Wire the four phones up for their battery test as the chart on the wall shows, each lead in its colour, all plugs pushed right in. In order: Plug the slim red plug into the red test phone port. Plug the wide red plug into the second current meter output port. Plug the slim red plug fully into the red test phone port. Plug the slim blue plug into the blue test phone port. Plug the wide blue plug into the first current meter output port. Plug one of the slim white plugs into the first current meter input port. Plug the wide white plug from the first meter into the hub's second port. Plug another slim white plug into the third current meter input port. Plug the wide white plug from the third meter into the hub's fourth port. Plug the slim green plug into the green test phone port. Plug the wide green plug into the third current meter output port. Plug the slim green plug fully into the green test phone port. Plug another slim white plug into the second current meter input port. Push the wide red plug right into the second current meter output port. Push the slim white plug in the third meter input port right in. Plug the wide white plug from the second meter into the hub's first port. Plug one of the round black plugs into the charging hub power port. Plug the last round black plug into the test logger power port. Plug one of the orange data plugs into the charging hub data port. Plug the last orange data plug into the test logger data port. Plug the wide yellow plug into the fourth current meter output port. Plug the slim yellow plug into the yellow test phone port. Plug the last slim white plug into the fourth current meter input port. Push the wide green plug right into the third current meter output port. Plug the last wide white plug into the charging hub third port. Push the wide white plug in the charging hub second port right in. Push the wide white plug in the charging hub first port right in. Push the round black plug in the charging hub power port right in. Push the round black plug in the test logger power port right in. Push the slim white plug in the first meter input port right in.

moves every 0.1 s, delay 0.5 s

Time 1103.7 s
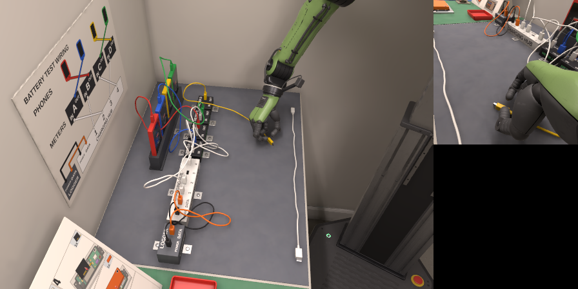C547 R540705451526590466418501442006t518532606i518562607m506543571r490541563e577598484

R505498501494493506500
R506500501494495506500
R503502501t500499500i500499499m500501500
R501502499t500497500i500499500
Rt500498500i500498499
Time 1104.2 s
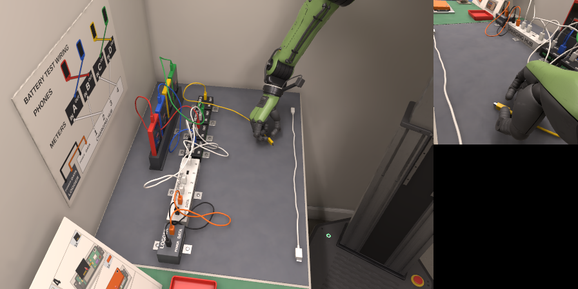C547 R540705451525590466419501441005t518532606i518562608m506543574r490540566e577597484

Rt501502498i501495498m500500499r500500499
Rt500503500i500499500m500500501r500500501
Rt500503499i500498499m500500499r500500499
R500502501500501500500t500499501i500502501m500500501r500500501
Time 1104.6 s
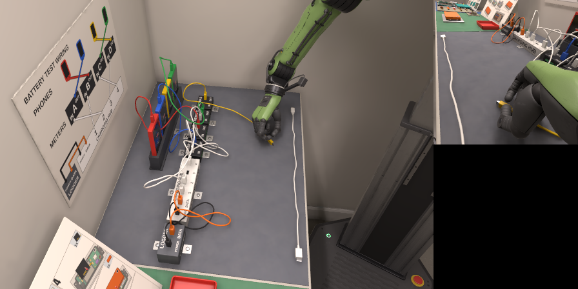C547 R541705451522590461423491437000t517536606i518558608m506543574r490540566e579601483

R500503501500502500500t500500501i500501501
R500503499
R499502499500501500500
R498502498
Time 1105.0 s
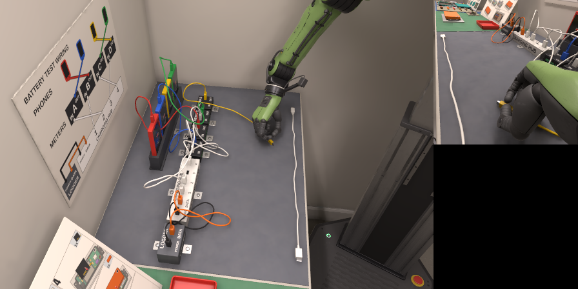C547 R541705451522590461423492437000t517536605i519556607m506543574r490540566e579601483

R496501498501501500500
R496501498
R496500498i499502501
R496500498
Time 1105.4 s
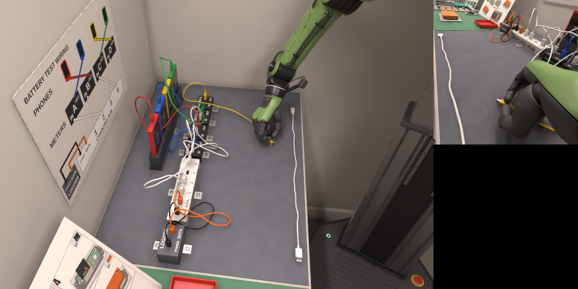C547 R541706451521590461421492439000t517536606i519557608m506543574r490540566e579602482

R497501498500501500500i499502501
R497501498
R498501499i500499500
R498501499500501500500i500499500
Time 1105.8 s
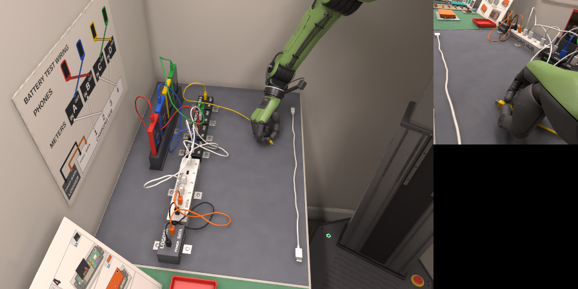C547 R540707450520590461421492440000t517537606i519556607m506543574r490540566e579602482

R498501499
R497501499500501500500
R498502499
R499502499
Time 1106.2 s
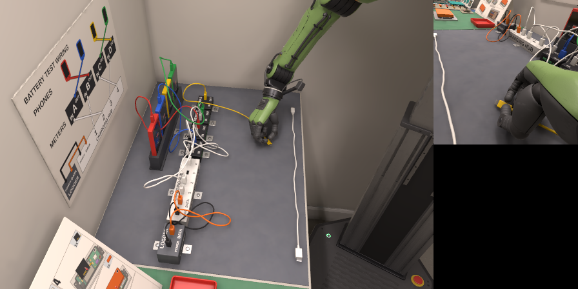C547 R538707450520590461420492440000t517537606i518558608m506543574r490540566e578603481

hold
hold
R499499499498500500500t499493503i499506500
R498498499496500500500t498492503
